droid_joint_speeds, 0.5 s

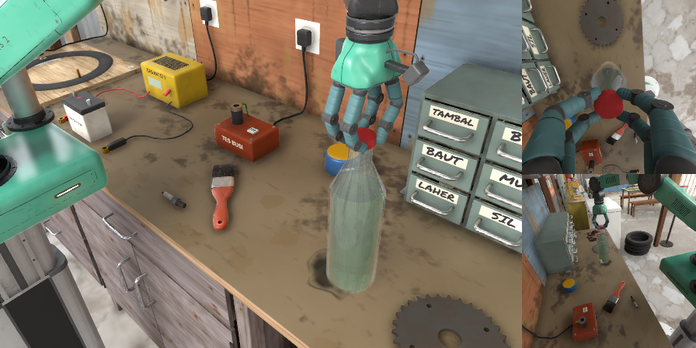R joints -41 50 51 0 79 142, 535 409 305, 1 1 -100, -19 -98 -1, 20, tips 20 -18 145, 18 18 144, -18 17 144, -18 -18 144. Torso joints 928. Camera 817 -86 643, -58 57 -58, 73 68 -6

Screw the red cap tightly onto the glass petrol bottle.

[0.00, 0.03, 0.05, 0.01, -0.09, 0.06, 0.96, 0.000, 0.000, 0.000, 0.000, 0.000, 0.000, 0.000, 0.000, 0.000, 0.000, 0.000, 0.000, -0.001]
